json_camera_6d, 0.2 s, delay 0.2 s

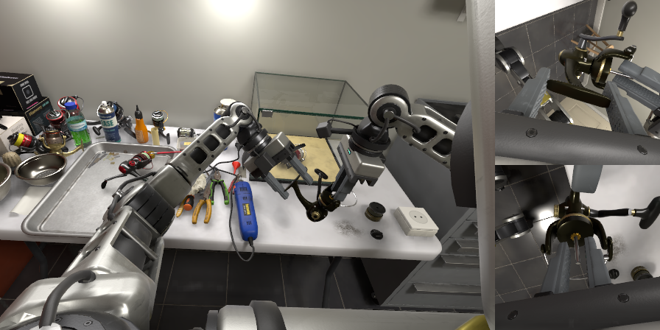R 203 58 564, -18 76 62, 5 -62 78, 18. L 113 50 596, 66 74 11, 66 -51 -55, 63. Camera 579, 10 -79 -61
{"right": {"position": [0.203, 0.058, 0.564], "rotation": [-0.982, -0.174, -0.076, 0.050, -0.623, 0.781], "gripper": 0.018}, "left": {"position": [0.113, 0.050, 0.596], "rotation": [0.349, -0.438, 0.829, 0.663, -0.510, -0.548], "gripper": 0.063}}

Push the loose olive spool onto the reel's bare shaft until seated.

{"right": {"position": [0.220, 0.026, 0.542], "rotation": [-0.983, -0.167, -0.077, 0.046, -0.628, 0.777], "gripper": 0.018}, "left": {"position": [0.113, 0.050, 0.596], "rotation": [0.349, -0.439, 0.828, 0.659, -0.514, -0.550], "gripper": 0.053}}
